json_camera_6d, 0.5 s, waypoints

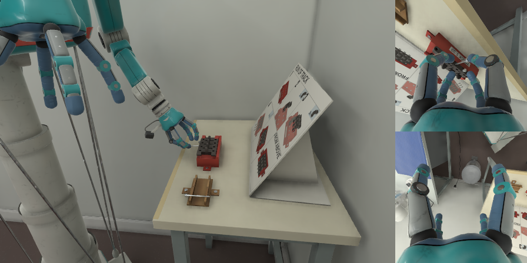R -168 -36 294, 8 97 22, 77 -20 60, 126, tips 0 -73 123, 72 0 123, 0 72 123, -72 0 123. L -28 33 804, 61 75 26, -78 51 38, 38, tips 0 26 123, 25 0 123, 0 -26 123, -26 0 123. Base. Camera 426, -5 -90 -43
{"right": {"position": [-0.168, -0.036, 0.294], "rotation": [-0.632, -0.120, 0.766, 0.771, -0.201, 0.605], "gripper": 0.126, "thumb": [0.000, -0.073, 0.123], "index": [0.072, 0.000, 0.123], "middle": [0.000, 0.072, 0.123], "ring": [-0.072, 0.000, 0.123]}, "left": {"position": [-0.028, 0.033, 0.804], "rotation": [-0.150, 0.430, -0.890, -0.777, 0.506, 0.375], "gripper": 0.038, "thumb": [0.000, 0.026, 0.123], "index": [0.025, 0.000, 0.123], "middle": [0.000, -0.026, 0.123], "ring": [-0.026, 0.000, 0.123]}, "base": [0.000, 0.000, 0.000]}

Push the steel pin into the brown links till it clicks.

{"right": {"position": [-0.168, -0.036, 0.294], "rotation": [-0.632, -0.120, 0.766, 0.771, -0.201, 0.605], "gripper": 0.126, "thumb": [0.000, -0.073, 0.123], "index": [0.072, 0.000, 0.123], "middle": [0.000, 0.072, 0.123], "ring": [-0.072, 0.000, 0.123]}, "left": {"position": [-0.013, 0.031, 0.800], "rotation": [-0.150, 0.431, -0.890, -0.776, 0.506, 0.376], "gripper": 0.027, "thumb": [0.000, 0.026, 0.123], "index": [0.026, 0.000, 0.123], "middle": [0.000, -0.026, 0.123], "ring": [-0.026, 0.000, 0.123]}, "base": [0.000, 0.000, 0.000]}
